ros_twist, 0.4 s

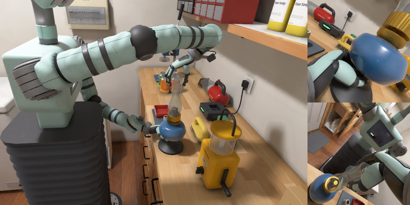R 479 -85 321, -1 0 -100, -99 14 1, 42, tips 13 12 105, 20 67 106, 5 67 105. L 480 -83 45, 50 -85 -17, -86 -50 0, 31, tips 13 -17 104, 18 -59 105, 3 -62 106. Base. Camera 283 -778 622, 13 87 -48, 99 -13 4

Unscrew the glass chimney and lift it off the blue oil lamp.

right_twist: {linear: {x: 0.001, y: -0.002, z: 0.001}, angular: {x: 0.00, y: -0.02, z: 0.02}}
right_gripper: {position: 0.030}
right_thumb: {thumb_x: 0.000, thumb_y: 0.014, thumb_z: 0.000}
right_index: {index_x: 0.000, index_y: -0.016, index_z: 0.000}
right_middle: {middle_x: 0.000, middle_y: -0.013, middle_z: 0.000}
left_twist: {linear: {x: 0.000, y: 0.000, z: 0.000}, angular: {x: 0.00, y: 0.00, z: 0.00}}
left_gripper: {position: 0.016}
left_thumb: {thumb_x: 0.000, thumb_y: 0.000, thumb_z: 0.000}
left_index: {index_x: 0.000, index_y: 0.000, index_z: 0.000}
left_middle: {middle_x: 0.000, middle_y: 0.000, middle_z: 0.000}
cmd_vel: {linear: {x: 0.000, y: 0.000}, angular: {z: 0.000}}
